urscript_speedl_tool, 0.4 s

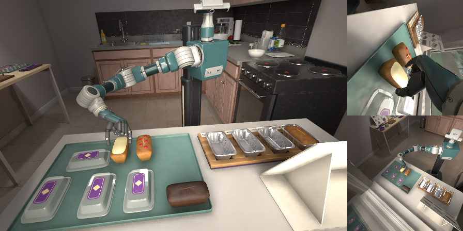R -240 446 592, 7 85 -53, 99 -2 10, 48, tips 15 3 124, 15 90 126, 6 43 74, -10 40 66, -22 39 60. Base. Camera 516, -2 49 87, 100 4 0

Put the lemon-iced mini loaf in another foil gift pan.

speedl(in_tool([0.019, -0.001, 0.032, 0.00, 0.00, 0.00]), a=5)
rq_move(127)
set_thumb([0.000, 0.000, 0.000])
set_index([0.000, 0.000, 0.000])
set_middle([0.000, 0.000, 0.000])
set_ring([0.000, 0.000, 0.000])
set_little([0.000, 0.000, 0.000])
set_base([0.000, 0.000, 0.000])
